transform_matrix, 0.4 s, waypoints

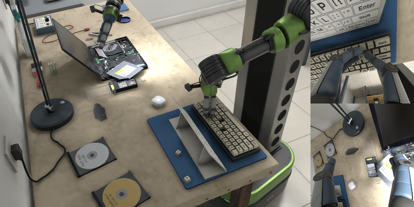R 508 -365 222, 56 7 -83, -39 -86 -33, 126, tips 0 -75 146, 12 74 147, -12 74 147. L 331 81 59, -1 0 -100, -57 -82 0, 8, tips 0 13 146, 12 -8 146, -12 -15 147. Base. Camera 943 698 824, -41 -65 -64, -81 58 -7
right matrix: 0.731 -0.392 0.558 0.508 -0.510 -0.858 0.066 -0.365 0.453 -0.333 -0.827 0.222; gripper: 0.126; thumb: 0.000 -0.075 0.146; index: 0.012 0.074 0.147; middle: -0.012 0.074 0.147
left matrix: 0.821 -0.571 -0.006 0.331 -0.571 -0.821 0.001 0.081 -0.005 0.003 -1.000 0.059; gripper: 0.008; thumb: 0.000 0.013 0.146; index: 0.012 -0.008 0.146; middle: -0.012 -0.015 0.147
base: 0.000 0.000 0.000

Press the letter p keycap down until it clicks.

right matrix: 0.731 -0.391 0.559 0.509 -0.510 -0.858 0.066 -0.365 0.454 -0.333 -0.827 0.222
left gripper: 0.021; thumb: 0.000 0.019 0.146; index: 0.012 -0.018 0.146; middle: -0.012 -0.018 0.147
